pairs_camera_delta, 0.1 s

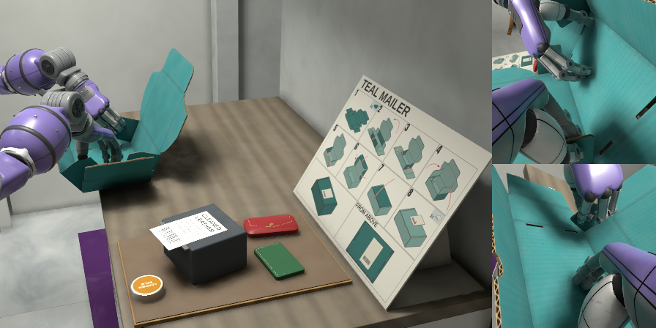R -356 11 1378, 1 89 45, 37 -42 83, 80, tips 15 -1 124, 21 93 126, 4 95 125, -12 94 122. L -345 -89 1508, 51 61 61, -47 -39 79, 0, tips 12 -39 123, 22 -50 126, 3 -52 124, -12 -53 120. Base. Camera 633, 0 -90 -44

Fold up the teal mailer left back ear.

R: position x=+0 y=+9 z=+4 rotation rx=-0.7 ry=-0.1 rz=+0.7 grip=-15 thumb thumb_x=+1 thumb_y=+10 thumb_z=+1 index index_x=+0 index_y=-5 index_z=+1 middle middle_x=+0 middle_y=-2 middle_z=+0 ring ring_x=+0 ring_y=+0 ring_z=+0 | L: position x=-3 y=+17 z=-3 rotation rx=+0.0 ry=-8.3 rz=-3.8 thumb thumb_x=+8 thumb_y=-36 thumb_z=-19 index index_x=-4 index_y=+25 index_z=-13 middle middle_x=+1 middle_y=+9 middle_z=-4 ring ring_x=+0 ring_y=+3 ring_z=-1 | base forward=+0 left=+0 turn_left=+0.0
